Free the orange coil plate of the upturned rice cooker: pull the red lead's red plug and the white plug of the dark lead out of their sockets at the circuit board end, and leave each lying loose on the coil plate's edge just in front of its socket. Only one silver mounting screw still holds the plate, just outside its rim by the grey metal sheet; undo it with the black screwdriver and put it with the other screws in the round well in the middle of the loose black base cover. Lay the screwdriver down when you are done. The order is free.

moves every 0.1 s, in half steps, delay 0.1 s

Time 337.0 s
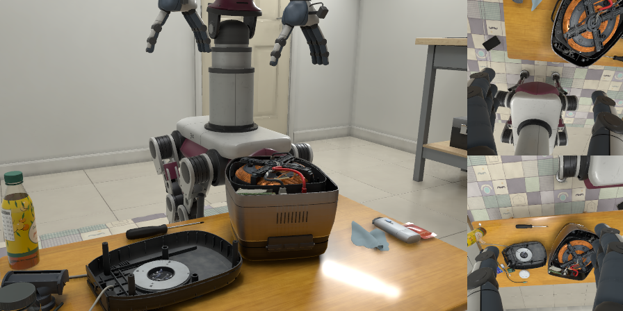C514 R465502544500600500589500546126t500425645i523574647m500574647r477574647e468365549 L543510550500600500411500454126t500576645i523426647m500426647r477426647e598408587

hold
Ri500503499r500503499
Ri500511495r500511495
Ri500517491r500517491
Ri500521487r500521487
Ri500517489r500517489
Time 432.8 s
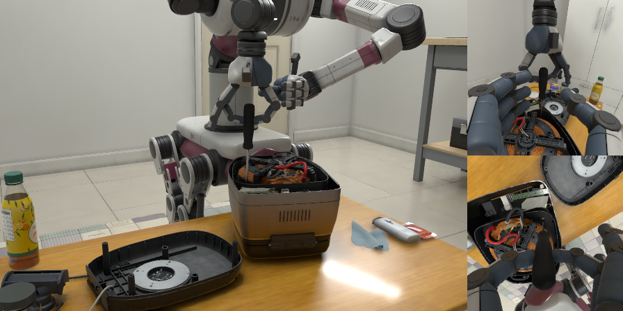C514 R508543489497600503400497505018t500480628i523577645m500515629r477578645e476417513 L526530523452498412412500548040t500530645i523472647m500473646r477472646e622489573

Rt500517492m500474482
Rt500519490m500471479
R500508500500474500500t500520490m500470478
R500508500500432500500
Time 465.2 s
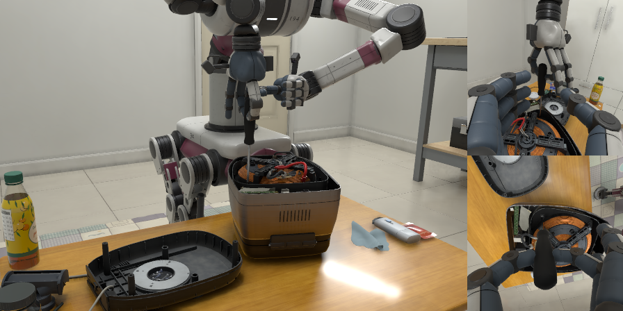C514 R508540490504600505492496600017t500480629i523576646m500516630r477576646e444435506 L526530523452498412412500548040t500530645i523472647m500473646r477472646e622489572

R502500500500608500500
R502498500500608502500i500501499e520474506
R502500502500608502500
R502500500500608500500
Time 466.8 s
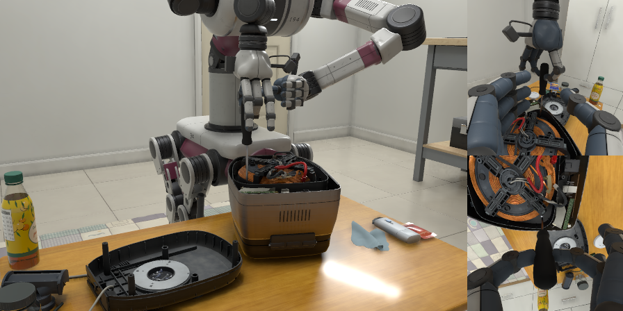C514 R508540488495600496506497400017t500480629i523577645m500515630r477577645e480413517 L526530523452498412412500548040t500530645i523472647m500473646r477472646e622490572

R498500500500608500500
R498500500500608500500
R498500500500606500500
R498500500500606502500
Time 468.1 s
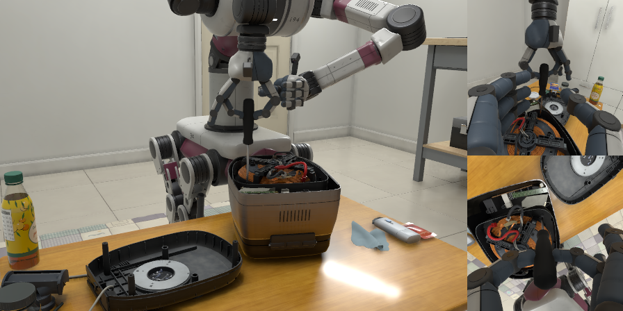C514 R508540489496600505400496504017t500480629i523576645m500515630r477576645e496413523 L526530523452498412412500548040t500530645i523472647m500473646r477472646e622490572

R500504502i500500501r500499500
R498508502t500509496i500502499r500502499
R498512502
R500514500
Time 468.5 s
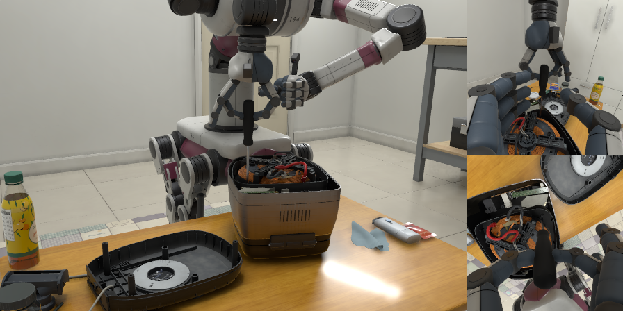C514 R508541489496600505400496503017t500480629i523575646m500515630r477574646e496413523 L526530523452498412412500548040t500530645i523472647m500473646r477472646e622490572

R502514500
R500514500t500511495i500502500m500481489r500502499
R498512500502500500500t500513494m500478487
R498510500t500515493i500501500m500476485
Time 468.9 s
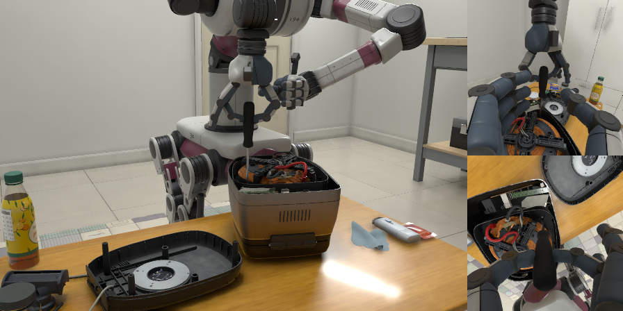C514 R508542489496600505400496503018t500480628i523576645m500515629r477576646e497414522 L526530523452498412412500548040t500530645i523472647m500473646r477472646e622489572

R498508500t500517491m500473482
R500508500500476500500t500519490m500471480
R500508500500434500500t500520489m500470478
R500508500500404500500
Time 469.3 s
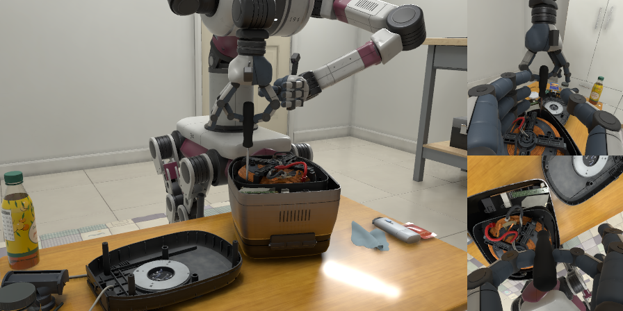C514 R508542489496600505400496491017t500480628i523577645m500516629r477577645e495414522 L526530523452498412412500548040t500530645i523472647m500473646r477472646e622490572

R500506500500394500500
R500508500500390500500
R500508500500390500500
R502506502500388502500
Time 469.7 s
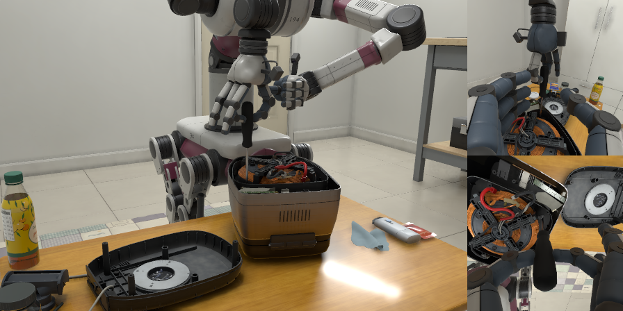C514 R508542489494600501427496432017t500480628i523577645m500516629r477577645e491414520 L526530523452498412412500548040t500530645i523472647m500473646r477472646e622490572

R502506500500388502500
R502508500500390500500
R500508500502390500500
R500508502502390500500
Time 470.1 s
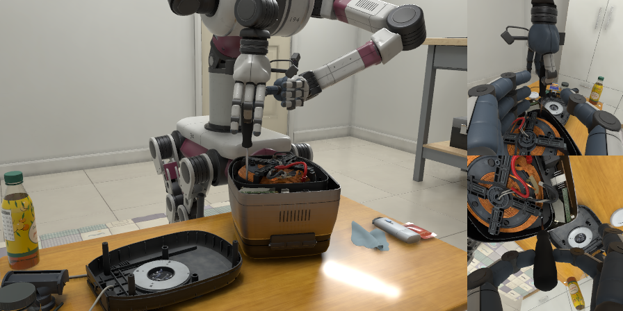C514 R508542489495600496507496400017t500480628i523577645m500516629r477577645e484414518 L526530523452498412412500548040t500530645i523472647m500473646r477472646e622490572

R500508502500390500500
R498508502500388500500
R500508502500388500500
R500508502500390498500
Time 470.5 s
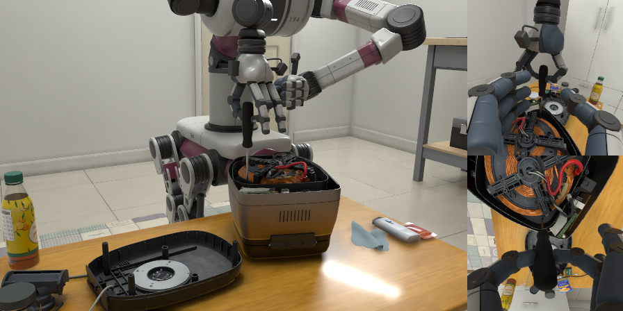C514 R509542489499600495569497428017t500480628i523577645m500516629r477577645e476415515 L526530523452498412412500548040t500530645i523472647m500473646r477472646e622490572

R498508502500390500500
R498510500500390500500
R498510500502390500500
R498508500502388500500
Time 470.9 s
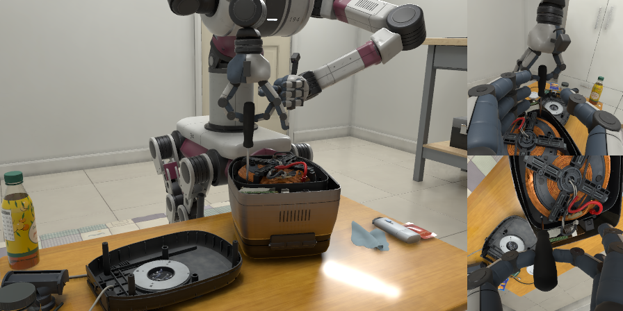C514 R509542489503600496600497508017t500480628i523577645m500516629r477577645e461421510 L526530523452498412412500548040t500530645i523472647m500473646r477472646e622490572

R498508500500388498500
R498510500500390498500
R496510501500390500500
R496508501502390500500
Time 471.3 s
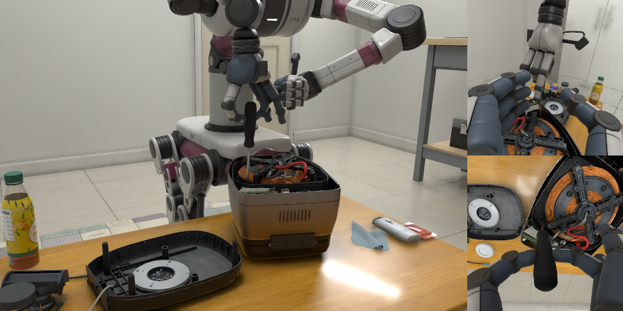C514 R509542490506600499572496570017t500480628i523577645m500516629r477577645e453426508 L526530523452498412412500548040t500530645i523472647m500473646r477472646e622490572

R496508501502390500500
R498508500500388500500
R498510500500388500500
R498510498502390500500
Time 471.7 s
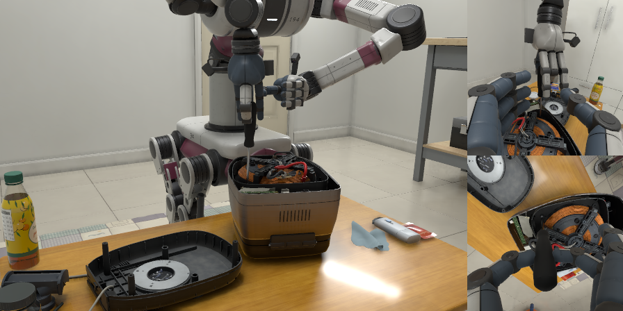C514 R508542490504600504491496599017t500480628i523577645m500516629r477577645e447434506 L526530523452498412412500548040t500530645i523472647m500473646r477472646e622490572

R496510499502390500500
R496510499500390500500
R498510498500390500500
R498508498500412500500
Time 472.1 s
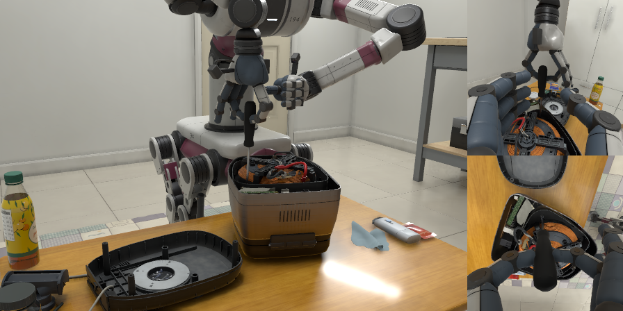C514 R508542489500600506423496564017t500480628i523577645m500516629r477577645e446437505 L526530523452498412412500548040t500530645i523472647m500473646r477472646e622490572

R498508498502454500500
hold
hold
hold
